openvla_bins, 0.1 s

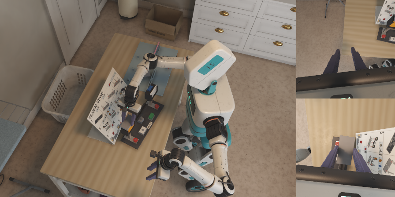R -121 141 1775, -11 69 71, -88 -40 25, 49. L 7 369 1440, -45 47 76, 11 -82 56, 39. Base. Camera 1780, 2 -56 -83

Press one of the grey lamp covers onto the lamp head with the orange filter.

128 129 129 128 128 128 78 128 128 128 128 128 128 77 128 128 128
